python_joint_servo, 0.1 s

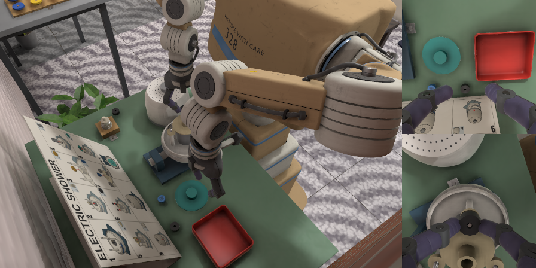R joints 124 -3 -107 115 -59 21 58, 275 -41 156, 0 0 -100, -88 47 0, 17, tips 0 -17 145, 0 17 146. L joints 126 24 -116 111 -68 25 84, 370 202 186, 0 0 -100, 0 100 0, 34, tips 0 26 146, 0 -25 146. Torso joints 462. Base. Camera 565 477 831, -33 -49 -80, -83 56 0
right.servo_j([2.170, -0.061, -1.872, 2.007, -1.025, 0.368, 1.004])
right.gripper.move(0.017)
right.move_thumb(0.000, -0.017, 0.145)
right.move_index(0.000, 0.017, 0.146)
left.servo_j([2.204, 0.419, -2.031, 1.938, -1.192, 0.436, 1.472])
left.gripper.move(0.034)
left.move_thumb(0.000, 0.026, 0.146)
left.move_index(0.000, -0.025, 0.146)
torso.move(0.462)
base.move(0.000, 0.000, 0.000)

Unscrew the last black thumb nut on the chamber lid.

right.servo_j([2.225, -0.075, -1.924, 2.009, -0.950, 0.400, 0.503])
right.gripper.move(0.003)
right.move_thumb(0.000, 0.008, 0.133)
right.move_index(0.000, -0.019, 0.125)
left.servo_j([2.206, 0.417, -2.030, 1.937, -1.194, 0.439, 1.471])
left.gripper.move(0.035)
torso.move(0.461)
